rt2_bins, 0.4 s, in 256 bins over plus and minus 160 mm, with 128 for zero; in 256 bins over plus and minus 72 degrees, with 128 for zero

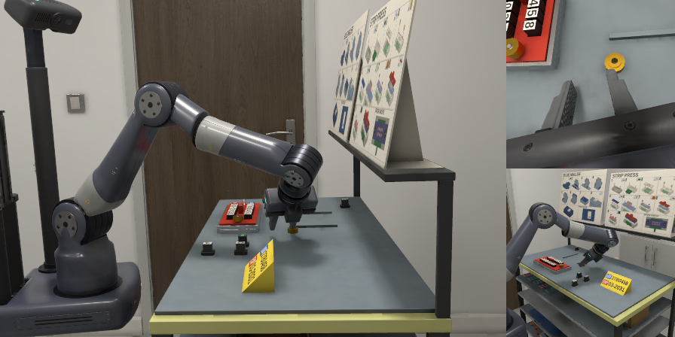R 537 -104 41, -7 70 -71, 100 10 0, 39. Base. Camera 351 -1225 342, 11 98 -15, 99 -11 -4

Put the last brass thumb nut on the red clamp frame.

0 135 135 137 128 128 131 166 128 128 128
